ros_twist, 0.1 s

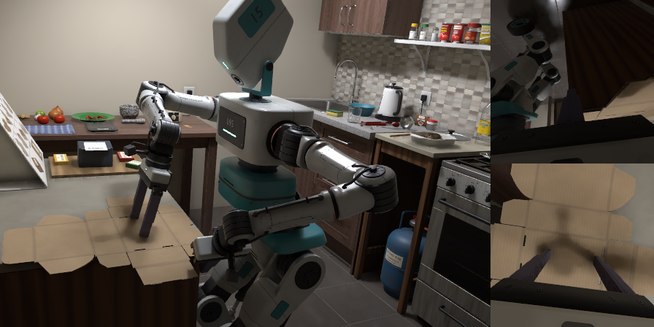R 443 115 867, 25 0 -97, 0 -100 0, 109. L 313 282 805, 0 -68 -73, 100 0 0, 0. Base. Camera 697 1237 1385, -43 -86 -28, -90 42 9

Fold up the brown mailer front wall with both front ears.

right_twist: {linear: {x: 0.000, y: 0.000, z: 0.000}, angular: {x: 0.00, y: 0.00, z: 0.00}}
right_gripper: {position: 0.110}
left_twist: {linear: {x: 0.001, y: -0.080, z: 0.108}, angular: {x: -0.24, y: 0.02, z: -0.02}}
left_gripper: {position: 0.000}
cmd_vel: {linear: {x: 0.000, y: 0.000}, angular: {z: 0.00}}
